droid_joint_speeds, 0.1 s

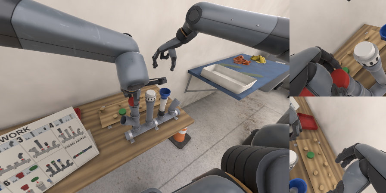R joints 111 99 -90 110 122 -63 -10, 546 -276 396, -1 0 -100, 73 68 -1, 70, tips 17 3 123, 28 90 125, 6 90 125, -13 40 67. L joints 137 39 -106 104 -83 62 -90, 451 -90 303, 1 0 -100, -100 1 -1, 40, tips 16 -18 123, 26 -75 125, 6 -75 124, -14 -43 56. Torso joints 651. Base. Head -19 41. Camera 128 -27 614, 71 -25 -66, -33 -94 0

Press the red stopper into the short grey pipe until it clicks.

[0.00, 0.02, 0.00, 0.05, -0.02, 0.02, 0.02, 0.27, 0.000, 0.000, 0.000, 0.000, 0.000, 0.000, 0.000, 0.000, 0.000, 0.000, 0.000, 0.000, 0.03, 0.03, -0.02, 0.03, 0.01, -0.01, -0.01, 0.74, 0.000, 0.000, 0.000, 0.000, 0.000, 0.000, 0.000, 0.000, 0.000, 0.000, 0.000, 0.000, 0.011, 0.000, 0.000, 0.00, 0.00, 0.00]
